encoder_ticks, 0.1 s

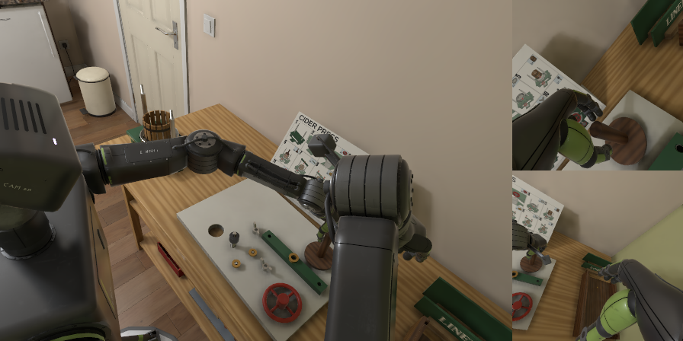R joints 126 46 -82 92 -90 97 -133, 487 -222 463, 0 0 -100, 100 0 0, 96, tips 15 -12 123, 21 106 124, 4 106 125, -13 107 122, -28 104 102. L joints 91 1 -100 49 67 -59 54, 677 -12 135, 0 1 -100, -100 4 0, 46, tips 15 -16 124, 23 -78 125, 6 -77 125, -10 -40 66, -21 -39 60. Torso joints 403. Base. Camera 172 -366 856, 39 63 -67, 90 -42 12
3483,2567,1110,3097,1020,3151,529,96,15,-12,123,21,106,124,4,106,125,-13,107,122,-28,104,102,3084,2063,914,2604,2815,1375,2666,46,15,-16,124,23,-78,125,6,-77,125,-10,-40,66,-21,-39,60,403,0,0,2048

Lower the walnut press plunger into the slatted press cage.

3483,2567,1110,3097,1020,3151,529,96,15,-12,123,21,106,124,4,106,125,-13,107,122,-28,104,102,3084,2063,914,2604,2815,1375,2665,40,15,-21,124,23,-74,125,6,-73,125,-10,-40,66,-21,-39,59,403,0,0,2048
